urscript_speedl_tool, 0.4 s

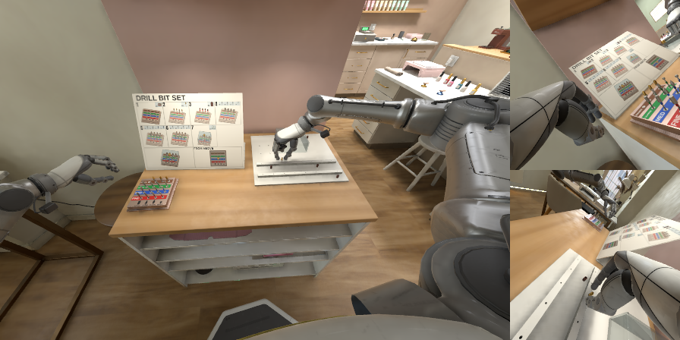R 114 468 541, -7 100 -1, -100 -7 -6, 6, tips 16 35 134, 17 67 136, 7 47 80, -11 43 71. L -518 444 423, 21 82 53, -30 57 -76, 15, tips 16 -35 134, 24 -66 136, 6 -66 135, -11 -67 131. Base. Head -14 45. Camera 520, 0 71 70, 100 0 0

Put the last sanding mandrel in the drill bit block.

speedl(in_tool([0.000, 0.000, 0.000, 0.00, 0.00, 0.00]), a=5) # right
rq_move(255) # right
set_thumb([0.002, 0.010, 0.000]) # right
set_index([0.000, -0.013, 0.000]) # right
set_middle([0.000, 0.000, 0.000]) # right
set_ring([0.000, 0.000, 0.000]) # right
speedl(in_tool([0.000, 0.000, 0.000, 0.00, 0.00, 0.00]), a=5) # left
rq_move(220) # left
set_thumb([0.000, 0.000, 0.000]) # left
set_index([0.000, 0.000, 0.000]) # left
set_middle([0.000, 0.000, 0.000]) # left
set_ring([0.000, 0.000, 0.000]) # left
set_base([0.000, 0.000, 0.000])
set_head([0.00, 0.00])
